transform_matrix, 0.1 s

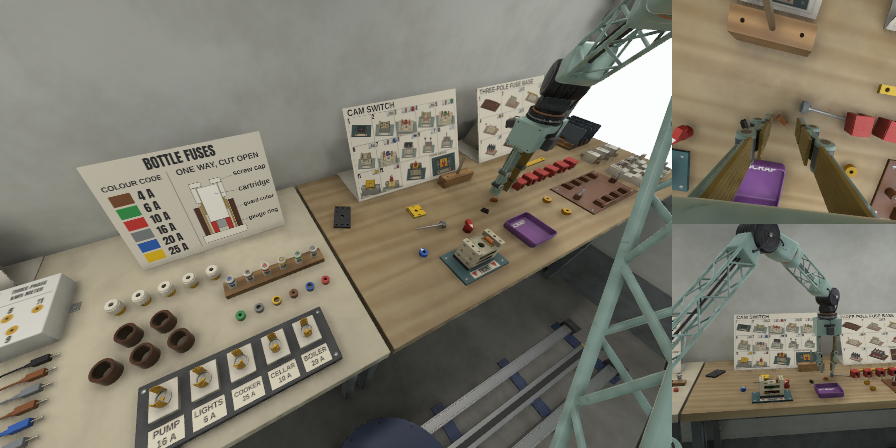R 912 -70 68, 0 0 -100, 75 -66 0, 43. Base. Camera 55 238 602, 65 24 -72, 35 -94 0
matrix: 0.656 0.755 0.003 0.912 0.755 -0.656 0.001 -0.070 0.003 0.002 -1.000 0.068; gripper: 0.043
base: 0.000 0.000 0.000

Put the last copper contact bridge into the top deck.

matrix: 0.866 0.500 0.003 0.914 0.500 -0.866 0.000 -0.070 0.003 0.002 -1.000 0.067
